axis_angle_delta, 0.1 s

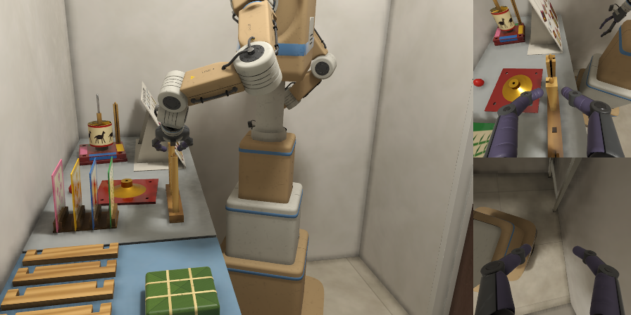R 114 -332 739, 40 -1 -92, 25 -96 12, 69, tips 0 -43 146, 0 42 147. L 238 333 956, 31 -70 -64, -92 -40 0, 29, tips 0 23 146, 0 -22 146. Base. Camera -214 1461 1341, 21 -92 -32, -97 -23 2

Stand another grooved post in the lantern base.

right position: 0.0 0.0 0.0; rotation: 0.98 0.11 0.17 0.1; gripper: 6.9; thumb: 0.0 0.0 0.0; index: 0.0 0.0 0.0
left position: 0.0 -0.1 -0.4; rotation: 0.71 -0.14 0.69 0.1; gripper: 3.0; thumb: 0.0 0.1 0.0; index: 0.0 -0.1 0.0
base: 0.0 0.0 0.0
